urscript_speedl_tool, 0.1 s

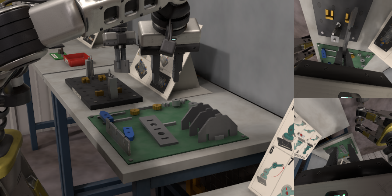R 28 265 932, -7 91 42, -99 0 -15, 30. L -109 435 1683, 4 97 -23, 95 4 31, 6. Base. Camera 1395, -1 32 95, 100 4 0

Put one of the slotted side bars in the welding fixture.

speedl(in_tool([0.000, 0.000, 0.000, 0.00, 0.00, 0.00]), a=5) # right
rq_move(186) # right
speedl(in_tool([0.250, -0.010, -0.009, -0.04, 0.30, -0.05]), a=5) # left
rq_move(255) # left
set_base([0.000, 0.000, 0.00])
